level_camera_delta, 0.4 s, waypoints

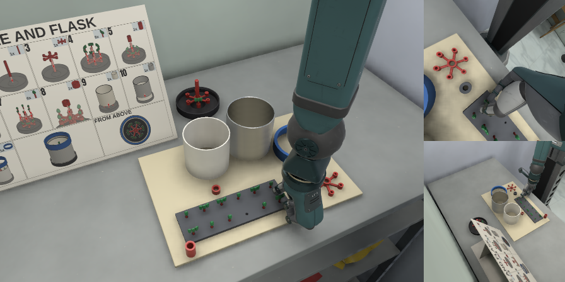R 133 553 367, -32 80 51, 42 60 -68, 6, tips 20 19 126, 20 40 114, 6 40 63. Base. Camera 573, 0 72 70, 100 1 0

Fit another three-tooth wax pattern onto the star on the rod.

R500502500500500500499t499503500i500500500m500500500 B500500500
